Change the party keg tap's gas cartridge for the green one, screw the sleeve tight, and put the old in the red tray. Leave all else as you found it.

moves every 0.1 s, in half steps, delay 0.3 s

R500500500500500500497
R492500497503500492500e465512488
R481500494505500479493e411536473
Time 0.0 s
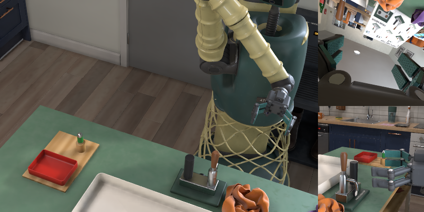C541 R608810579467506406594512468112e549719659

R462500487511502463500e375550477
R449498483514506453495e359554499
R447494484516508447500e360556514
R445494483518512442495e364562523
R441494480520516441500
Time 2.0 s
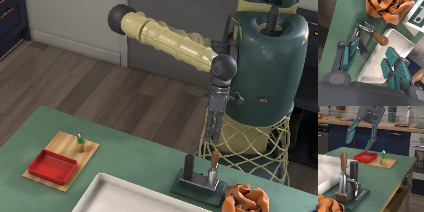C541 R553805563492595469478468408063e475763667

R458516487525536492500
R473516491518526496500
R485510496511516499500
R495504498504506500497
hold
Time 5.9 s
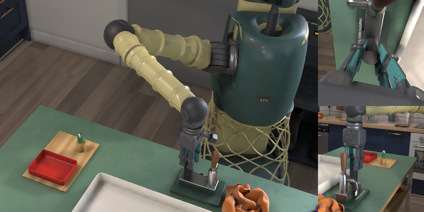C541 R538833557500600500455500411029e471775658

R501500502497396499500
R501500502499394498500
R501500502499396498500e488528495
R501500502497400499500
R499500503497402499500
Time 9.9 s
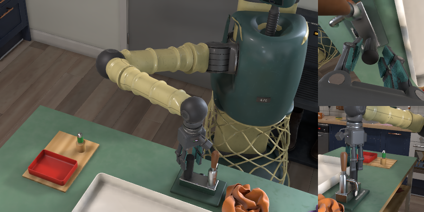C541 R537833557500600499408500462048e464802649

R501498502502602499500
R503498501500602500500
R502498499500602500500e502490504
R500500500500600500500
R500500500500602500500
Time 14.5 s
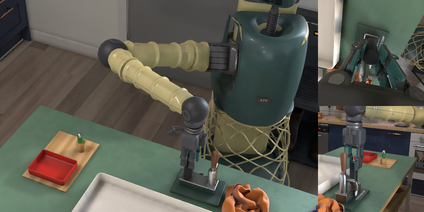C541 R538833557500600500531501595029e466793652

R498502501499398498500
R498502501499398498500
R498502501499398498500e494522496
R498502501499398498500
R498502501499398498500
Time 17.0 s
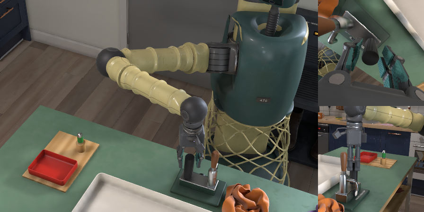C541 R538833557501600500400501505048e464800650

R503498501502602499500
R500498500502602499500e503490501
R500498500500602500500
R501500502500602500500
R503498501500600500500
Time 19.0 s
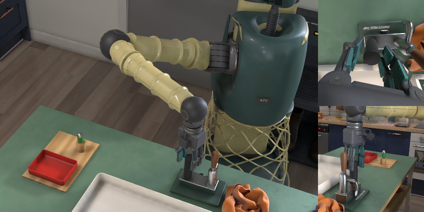C541 R537833557500600499568499427048e468783656

R500500500500510500460
R500500500500500500490
R500500500500496500490
R500500500500472500490
R501500502500444500500e493518495
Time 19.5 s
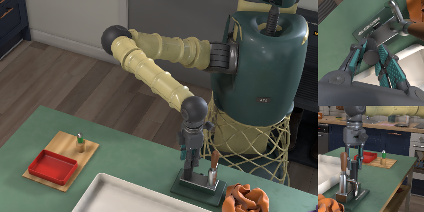C541 R538833557501600499528499404029e469780657

R501500502498422501500
R500500500498404501500
R501500502498396501500
R501500502498396501500e491526496
R499500503498396501500
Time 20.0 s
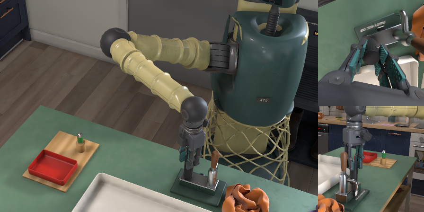C541 R538832557501600500562499421029e468783656

R499500503497396499500
R499500503497396499500
R499500503497398499500
R498500501499400498500
R498500501499402498500e491524495
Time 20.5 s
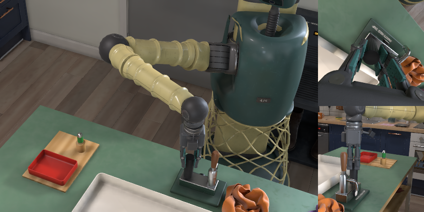C541 R538832557500600500600500509029e467788654

R498500501499400498500
R498500501499400498500
R498500501499400498500
R498500501499402498500
R498500501499402498500e494522496
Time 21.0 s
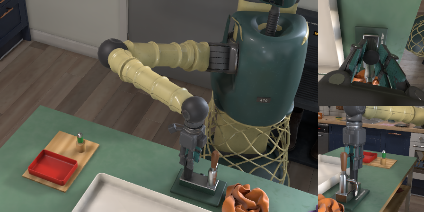C541 R538832557500600500549500587029e466792652

R498500501499400498500
R498500501499400498500
R498500501499400498500
R498500501499400498500
R498500501499402498500
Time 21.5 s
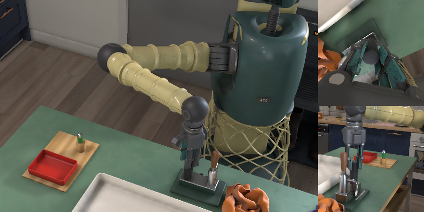C541 R538832557500600500458500591029e465796651

R498500501499402498500e496522496
R498500501499400498500
R498500501499404498500
R498500501499418498500
R500502500499440498500
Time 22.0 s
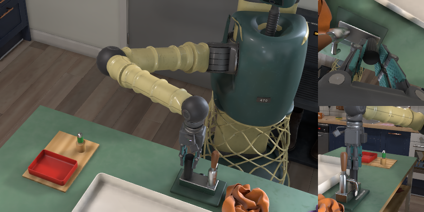C541 R538832557500600499402500518029e464800649

R500502500499470498500
hold
hold
R498502501499500498519
hold
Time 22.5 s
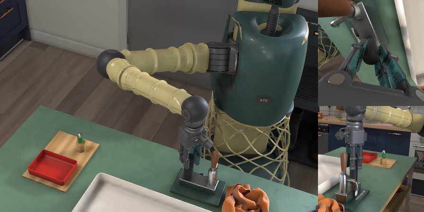C541 R538832557500600499411499455029e464802649

R500500500
hold
R504498500500508500500
R503500501500532500500
R500500500502560499500
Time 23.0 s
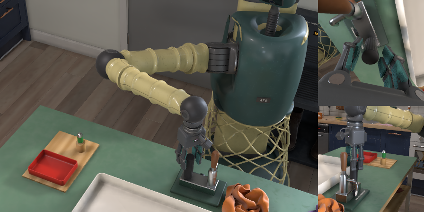C541 R537833558500600499411500455048e464802649

R500498500502582499500e501494502
R503498501500596500500
R503500501500600500500
R501498502500600500500
R500498500500600500500e502490504
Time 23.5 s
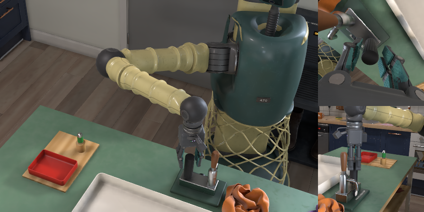C541 R537832557501600500400501495048e464801649

R500498500502602499500
R502500499502602499500
R503500501500602500500
R501498502500600500500e502488504
R500498500502600499500
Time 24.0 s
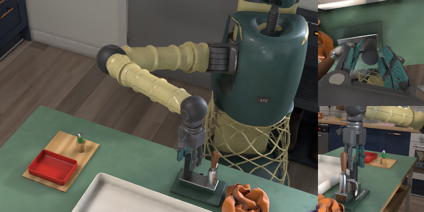C541 R537832557501600499439501579048e464798651

R500500500502602499500
R501500502501602502500
R503498501500600500500e503488505
R502498499500600500500
R500500500500602500500
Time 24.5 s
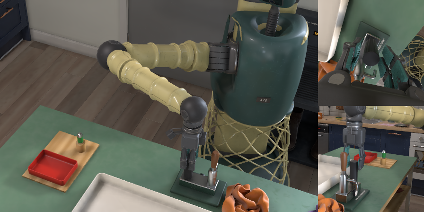C541 R537833557501600500532500595048e465793652

R503498501500602500500
R503498501500602500500e504488503
R502498499500600500500
R500500500502600499500
R501498502502602499500
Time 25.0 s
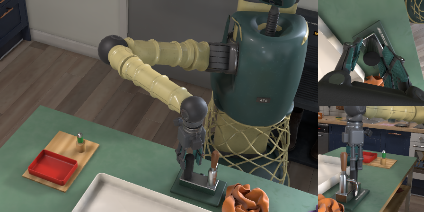C541 R537833558500600499596500527048e466788654

R503498501500602500500
R500500500500600500500e506484504
R500500500501596502500
R500500500500576500500
R503498501500552500460
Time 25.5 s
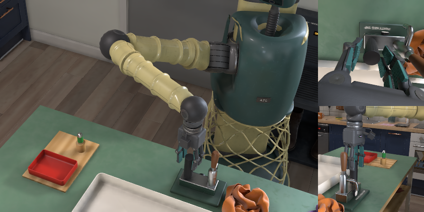C541 R538832557501600499576499435048e468783656

R503498501500526500460
R502500499500506500460
R500500500500500500470
R498500501500492500500
R500500500500468500500
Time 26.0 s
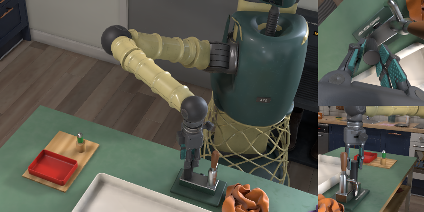C541 R538832557500600499525499403030e469780657

R500500500500440500500e493518495
R500500500500416500500
R500500500498402501500
R500500500498396501500
R498500501498396501500e493524495
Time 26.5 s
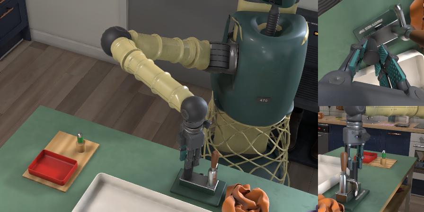C541 R538832557501600499547499412029e469782656

R498500501498396501500
R498500501497396499500
R498500501497396499500
R498500501497396499500
R498500501497396499500e491524496
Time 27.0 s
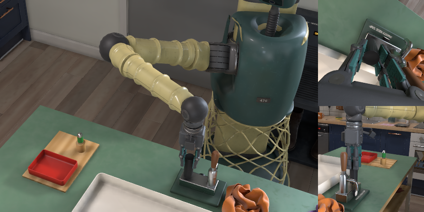C541 R538832557500600500599500489029e467787654

R498500501497398499500
R498500501497398499500
R498500501497398499500
R498500501499400498500
R498500501499400498500e494522496
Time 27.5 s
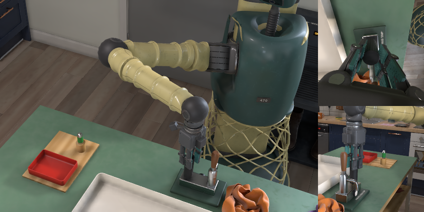C541 R538832557500600500564500577029e466792652

R498500501499400498500
R498500501499400498500
R498500501499400498500
R498500501499402498500
R498500501499402498500e495518498
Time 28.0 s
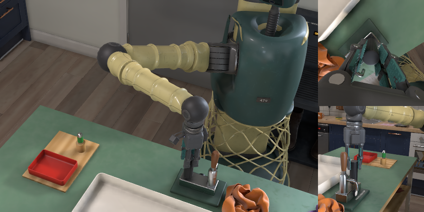C541 R538832557500600500473500596029e465796651

R498500501499400498500
R498500501499402498500
R498500501499402498500
R498500501499410498500e496518497
R498500501499424498500
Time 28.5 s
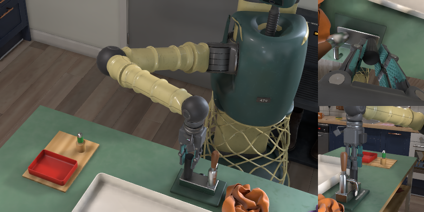C541 R538832557500600499406500533029e464799650

R498500501499452498500
R498500501499480498500
hold
hold
R500500500501500497519
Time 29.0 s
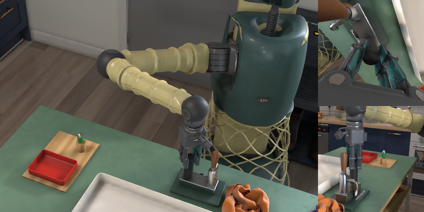C541 R538832557500600499408499461029e464802649

hold
hold
hold
R503500501500506500500
R501500502500530500500
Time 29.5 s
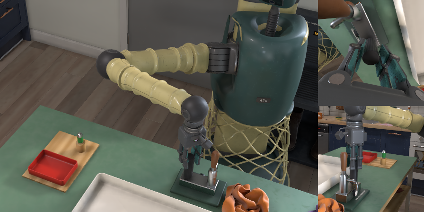C541 R537832557500600499409500459043e464802649

R501498502500556500500
R503498501500580500500
R502498499500594500500e501492502
R500498500500598500500
R500500500502600499500
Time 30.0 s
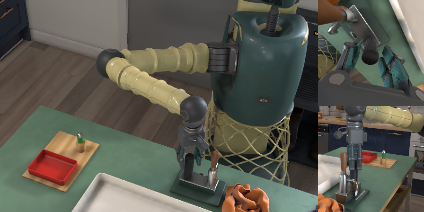C541 R537832558501600499402500480048e464801650

R503500501502600499500
R503498501500600500500
R501498502500600500500e502490504
R500498500500600500500
R502500499502600499500
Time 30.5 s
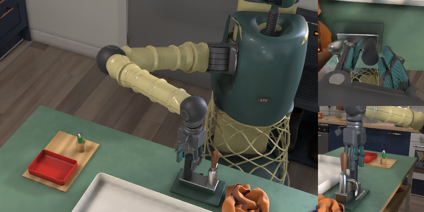C541 R537832557501600499426501567048e464798651

R503500501502600499500
R500498500500600500500e502490504
R500498500500600500500
R500500500500600500500
R503498501500600500500
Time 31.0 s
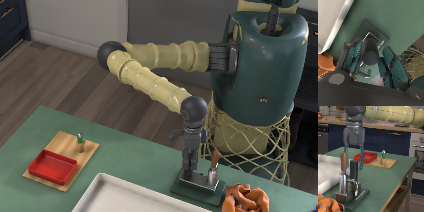C541 R538832557501600499513501599048e465794652

R503498501502600499500
R501500502502600499500e504488503
R500500500500600500500
R502498499500600500500
R503498501501600502500
